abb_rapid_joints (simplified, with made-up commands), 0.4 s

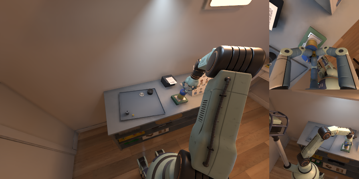R joints 43 37 84 7 53 129, 406 -391 932, 0 0 -100, -100 -8 0, 12, tips 0 -14 131, 13 6 131, -12 7 131. Torso joints 268. Base. Camera 48 187 1515, 64 -20 -74, -30 -95 0
MoveAbsJ [42.9,37.1,83.5,6.8,53.4,129.0], v10, fine, tool0;
g_MoveTo 12.3;
Set_thumb [0.0,-14.1,131.3];
Set_index [13.0,5.7,131.2];
Set_middle [-12.1,7.0,131.1];
Set_torso [267.9];
Set_base [0.0,0.0,0.0];

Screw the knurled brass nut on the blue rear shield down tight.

MoveAbsJ [43.0,37.0,83.6,6.9,53.2,83.7], v10, fine, tool0;
g_MoveTo 11.9;
Set_thumb [0.0,-13.5,130.9];
Set_index [12.9,5.4,130.9];
Set_middle [-11.9,7.7,130.8];
Set_base [-0.2,0.0,0.0];
